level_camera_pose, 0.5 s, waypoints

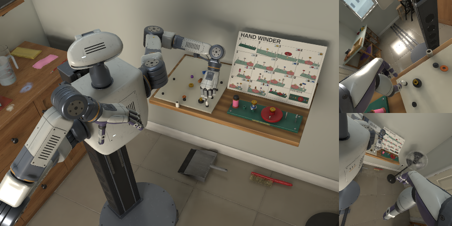R -219 728 678, -1 100 0, 83 0 56, 96, tips 15 -12 123, 21 106 124, 4 106 125, -13 107 122, -28 104 102. L 84 1109 1233, 1 100 0, 46 0 89, 12, tips 15 -28 124, 15 -65 126, 6 -44 74, -10 -41 66, -21 -39 60. Base. Camera 1186, -6 70 71, 100 9 0
R445682420499600500583500556096t500500500i500500500m500500500r500500500l500500500 L521777558501600500546500589012t500500500i500500500m500500500r500500500l500500500 B500500500

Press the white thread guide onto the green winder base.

L521783558501600500546500589012i500500499
